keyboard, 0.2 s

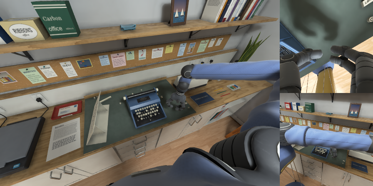R 297 706 518, -1 100 -1, 95 0 -32, 19, tips 0 -22 159, 15 20 160, -15 20 160. Base. Head -20 45. Camera 799, 0 71 70, 100 0 0

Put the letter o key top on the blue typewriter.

> d53 f6 w14 e7
